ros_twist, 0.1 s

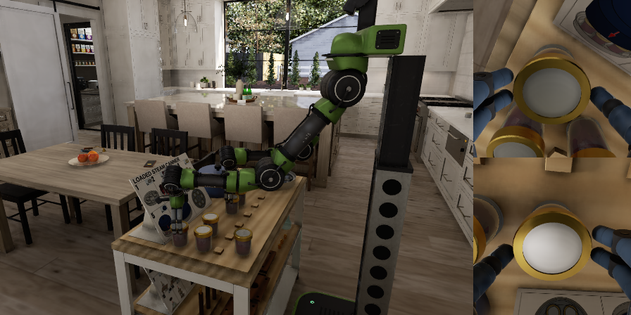R 558 42 899, -1 2 -100, -17 98 2, 74, tips 0 -46 145, 12 46 147, -12 45 146. L 644 377 900, -1 2 -100, 44 -90 -2, 73, tips 0 45 145, 12 -45 146, -12 -46 146. Base. Camera 16 1292 1516, 36 -88 -29, -92 -38 0

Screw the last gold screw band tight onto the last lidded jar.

right_twist: {linear: {x: -0.001, y: -0.005, z: 0.006}, angular: {x: 0.03, y: 0.02, z: 2.12}}
right_gripper: {position: 0.085}
right_thumb: {thumb_x: 0.000, thumb_y: 0.012, thumb_z: 0.000}
right_index: {index_x: 0.000, index_y: -0.011, index_z: 0.001}
right_middle: {middle_x: 0.000, middle_y: 0.000, middle_z: 0.000}
left_twist: {linear: {x: -0.006, y: 0.002, z: 0.004}, angular: {x: 0.01, y: -0.08, z: 1.47}}
left_gripper: {position: 0.085}
left_thumb: {thumb_x: 0.000, thumb_y: -0.015, thumb_z: 0.010}
left_index: {index_x: 0.000, index_y: 0.000, index_z: 0.000}
left_middle: {middle_x: 0.000, middle_y: 0.012, middle_z: 0.001}
cmd_vel: {linear: {x: 0.000, y: 0.000}, angular: {z: 0.00}}
